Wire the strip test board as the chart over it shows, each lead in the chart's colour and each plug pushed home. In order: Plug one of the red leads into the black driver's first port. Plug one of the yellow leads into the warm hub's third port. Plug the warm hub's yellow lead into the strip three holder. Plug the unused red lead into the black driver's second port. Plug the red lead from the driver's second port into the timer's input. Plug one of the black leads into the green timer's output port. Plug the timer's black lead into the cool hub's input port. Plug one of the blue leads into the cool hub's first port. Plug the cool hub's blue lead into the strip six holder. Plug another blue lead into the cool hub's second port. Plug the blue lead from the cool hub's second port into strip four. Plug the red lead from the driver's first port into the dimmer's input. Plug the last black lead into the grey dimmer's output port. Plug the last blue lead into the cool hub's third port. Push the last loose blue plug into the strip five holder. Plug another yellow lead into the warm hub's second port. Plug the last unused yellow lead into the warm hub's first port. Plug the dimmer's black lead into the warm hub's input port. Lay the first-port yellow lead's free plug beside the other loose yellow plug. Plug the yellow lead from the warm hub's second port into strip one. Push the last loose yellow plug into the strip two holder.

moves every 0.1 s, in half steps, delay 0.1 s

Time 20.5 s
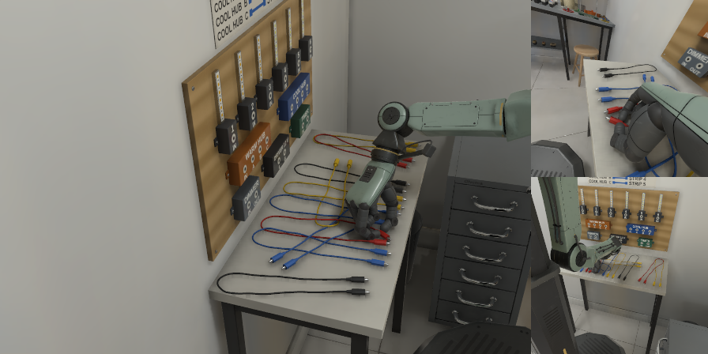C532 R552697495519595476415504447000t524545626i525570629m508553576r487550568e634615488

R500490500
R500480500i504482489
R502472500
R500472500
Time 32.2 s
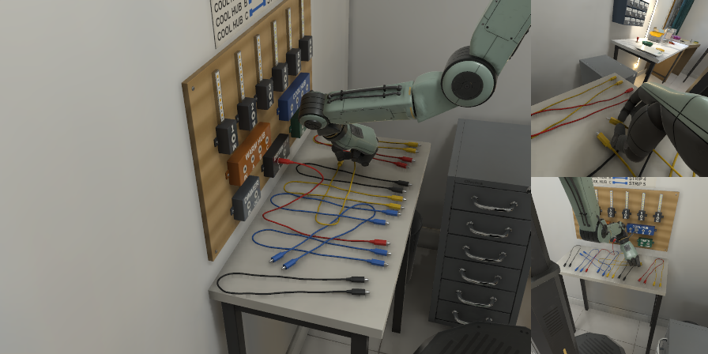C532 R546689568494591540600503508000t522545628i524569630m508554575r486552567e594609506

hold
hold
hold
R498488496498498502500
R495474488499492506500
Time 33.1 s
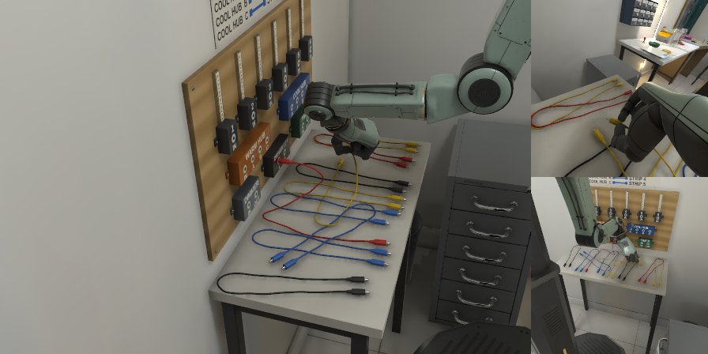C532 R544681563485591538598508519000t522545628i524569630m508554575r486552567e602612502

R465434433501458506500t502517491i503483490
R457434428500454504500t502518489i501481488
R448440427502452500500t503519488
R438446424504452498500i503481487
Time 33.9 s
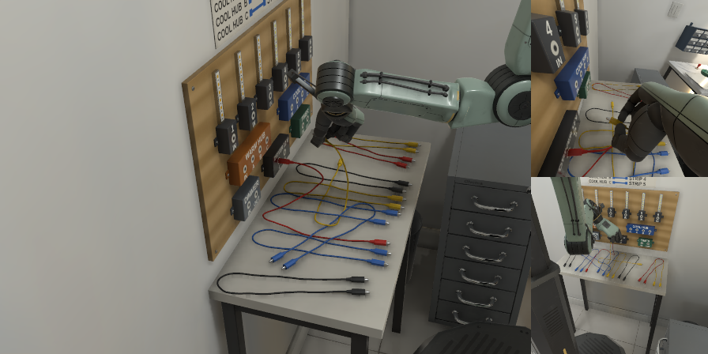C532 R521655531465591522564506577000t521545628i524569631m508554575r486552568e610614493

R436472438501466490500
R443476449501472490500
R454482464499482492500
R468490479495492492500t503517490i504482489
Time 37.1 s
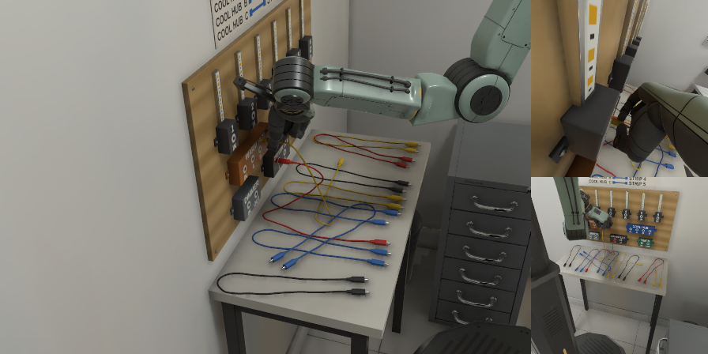C532 R496647517468594514540499592000t519546627i525569631m508554576r486552568e590609488

R494498501t501500500i500499500
Rt500499500i500501500
Rt500499500
Rt500499500i500501500
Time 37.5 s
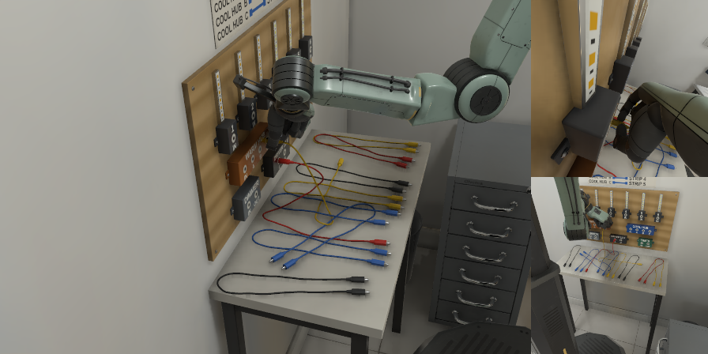C532 R495647517468594514539500592000t519545628i525570631m508554576r486552568e590609488

R504500500t500498500i500501500
R520498500500502502500t500494500i499505499m500500501r500500501
R538496502505504506500t502494500i499506499m500499506r500498505
R559500512507504507500t503496501i499503500m500499507r500497508
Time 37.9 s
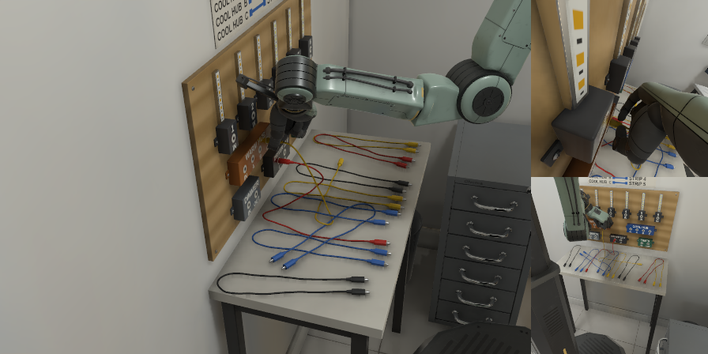C532 R498646517467593515540500592004t519541628i525574631m508554576r486552568e591609489

R577508523505506508500m500500507r500497508
R588520533505512510500m500500507r500499506
R593534541505514510500t501500500m500499506r500500504
R590546551503518508500m500499504
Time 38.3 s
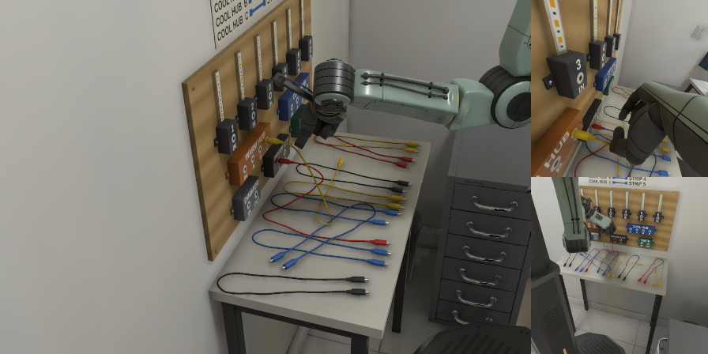C532 R515649523462590521546499589007t522538629i524575631m508553586r486548578e608614491

R584552560501524508500
R571558569499532506500m500500501
R562564576498538504500
R548568582496542502500
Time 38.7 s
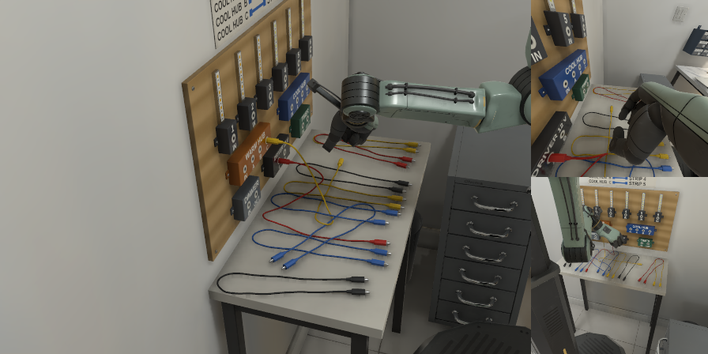C532 R532661537462588528563503578007t522538628i524575631m508552589r486549579e623615493

R534570583496546500500
R522568580496548498500
R512564575494546497500
R505560566495540492500
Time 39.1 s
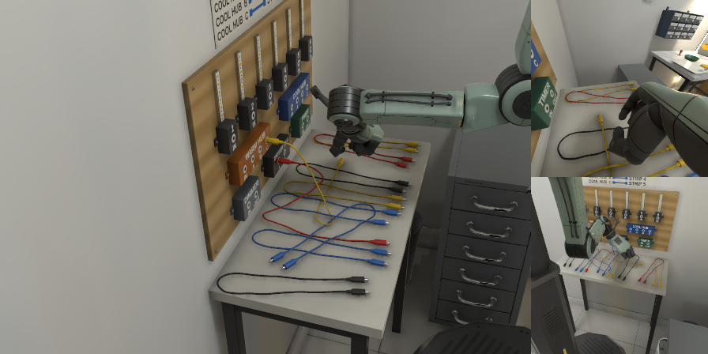C532 R540677555472589536585506552007t522538628i524575631m508553589r486549579e617615495

R499554554497532490500
R497542534497522492500
R500530520497514492500
R501514508
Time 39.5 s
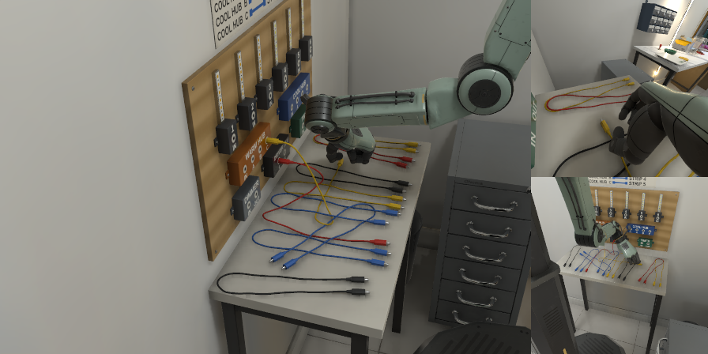C532 R541688566485591538595502532007t522538628i524575631m508553589r486549579e600612502

R500502502500502498500
hold
hold
R500498498504500504500
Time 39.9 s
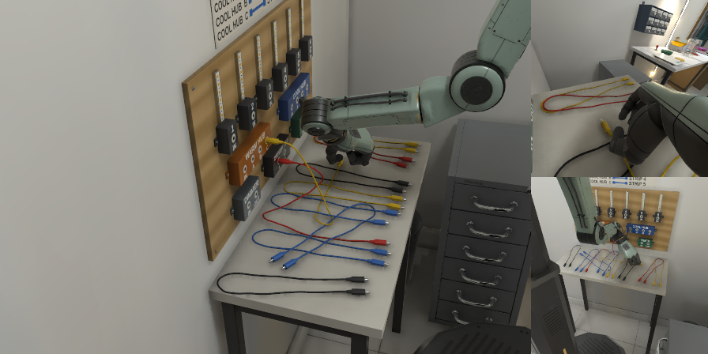C532 R541689566488591539595500530007t522538628i524575631m508553589r486549579e596610503

R500498498509502505500
R500500498510502503500
R498504500510502501500
R498502500508502501500
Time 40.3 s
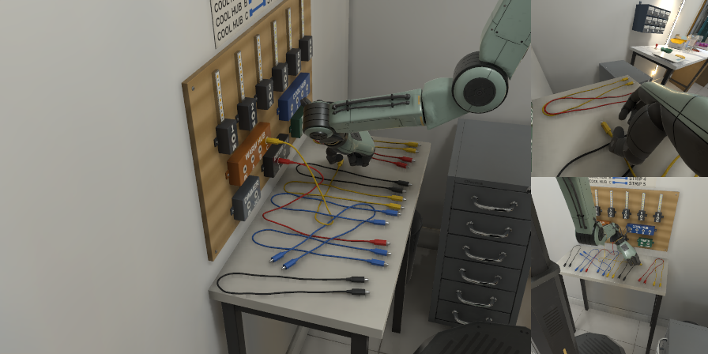C532 R541689566486589544596500529007t522538628i524575631m508553589r486549579e597611502

R498500500
hold
hold
R497508510498498502500t500498500i499502499
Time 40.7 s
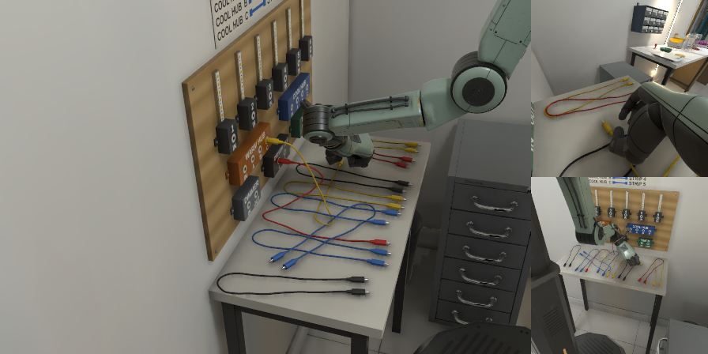C532 R541689566486587547596500529007t522538628i524575631m508553589r486549579e597611502

R492516521t500496500i499503499
R490524523498498504500
R490530521498498504500
R495526515
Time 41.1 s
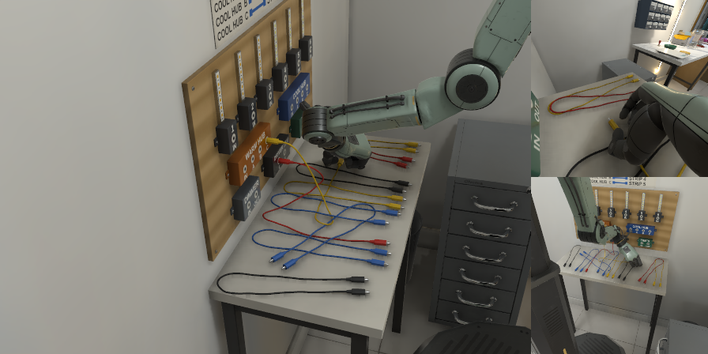C532 R539693570483588545595503530012t522534628i523578630m508553589r486549579e594610504

R499520506500498502500t500501500i500499500
hold
Rt501506498i501495499m500500498r500500498
R500504500t501511496i502490496m500500496r500500496
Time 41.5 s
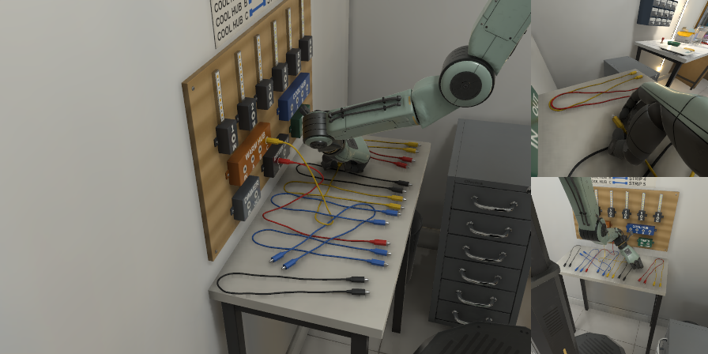C532 R539696572482587545595503531011t522535628i523577630m508553589r486549579e592609505

Rt501513495i502488495
Rt501507498i501494498m500500496r500500497
Ri500497500m500500496r500500497
Ri500496499m500500496r500500497
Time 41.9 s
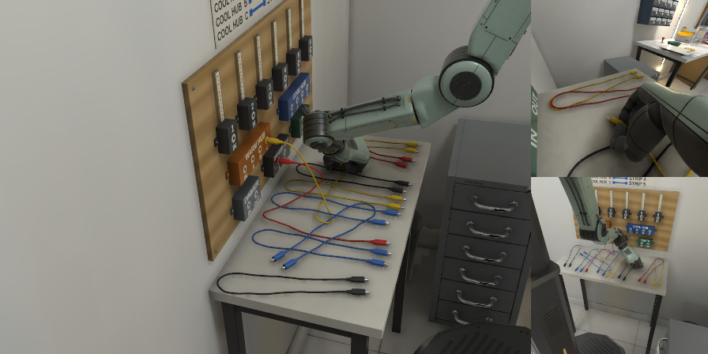C532 R539697572482587545595504531000t523543626i525570628m508553584r486549575e592609505

Rt500506498i501493497m500500496r500501497
R498502500t501512494i502487493m500500496r500501497
Rt502513493i503486492m500500496r500501497
Rt502517492i503483492m500501497r500501497
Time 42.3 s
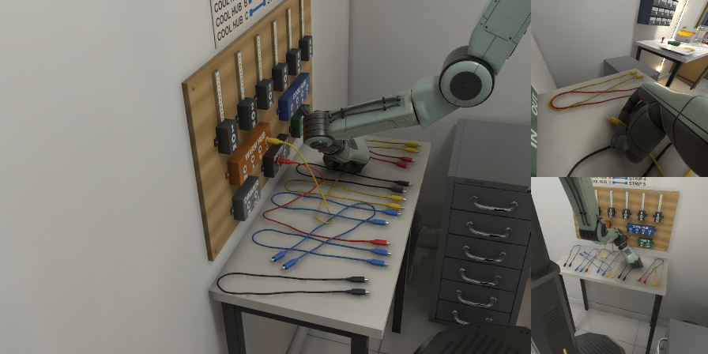C532 R539697572482587545595504531000t523544626i525570628m508553579r486550571e592609505

Rm500501498
Rr500501498
R500502502r500501499
R500496502
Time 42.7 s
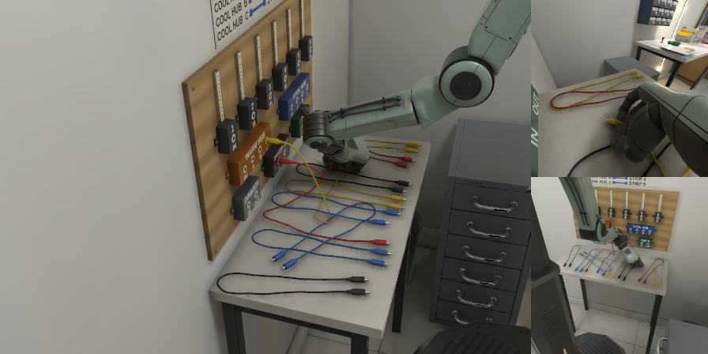C532 R538697572482587545595504531000t522543627i528569629m508554576r486551568e592609505

R500488502
R500476500
R502470500t503512493i499489493m500501498r500501499
R502474500t502508496i498493496r500501498
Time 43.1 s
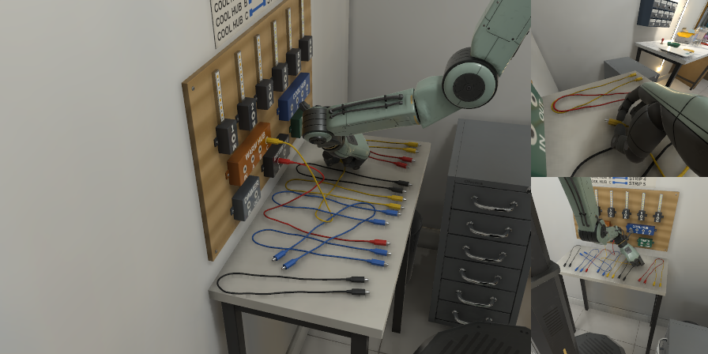C532 R538693572482587545595504531000t522544628i528569630m508554576r486552567e594609505

R500480500t502507496i499494496r500501499
R498490500
R500498500t502507497m500500501r500499501
Rt502509497i501492497
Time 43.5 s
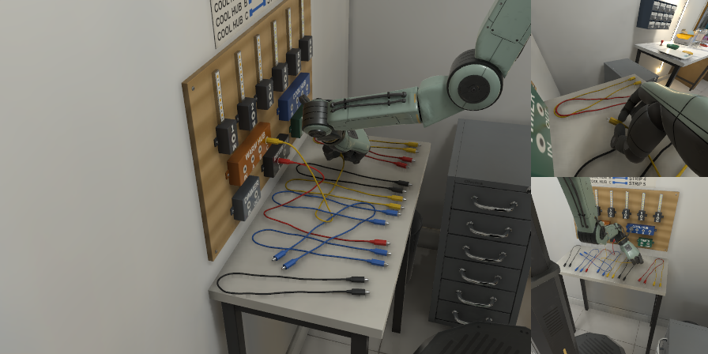C532 R538689572482587545595504531000t522544627i525569629m508555574r486553566e596610504

hold
R500498500
R500490500e498490500
R500474500e498472500
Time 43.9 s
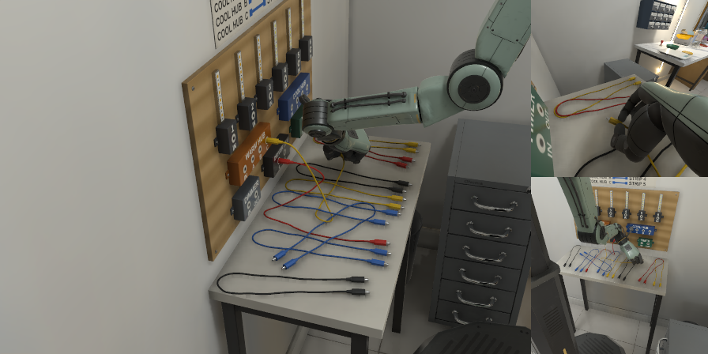C532 R538689572482587545595504531000t523545628i524569630m508555575r486552567e596610504

R500460500e498460500
R500452500e500458500
R502452500i502491495e502460500
R500460500e498458500
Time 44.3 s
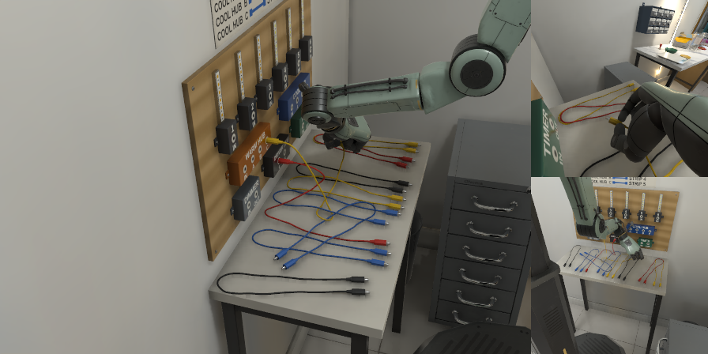C532 R538680572482587545595504531000t523545628i524569630m508555575r486552567e596603504

R500476500e494464503
Re496484502
hold
hold
